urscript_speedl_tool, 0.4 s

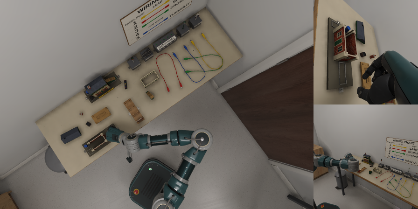R -238 1181 -31, -11 94 33, -99 -11 -1, 9, tips 15 30 124, 15 63 125, 6 43 74, -10 40 66, -21 39 59. Base. Camera 1277, 0 99 10, 100 0 0

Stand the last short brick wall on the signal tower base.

speedl(in_tool([-0.042, -0.077, 0.003, 0.22, -0.28, 0.60]), a=5)
rq_move(232)
set_thumb([0.000, 0.000, 0.000])
set_index([0.000, 0.000, 0.000])
set_middle([0.000, 0.000, 0.000])
set_ring([0.000, 0.000, 0.000])
set_little([0.000, 0.000, 0.000])
set_base([0.000, 0.000, 0.000])
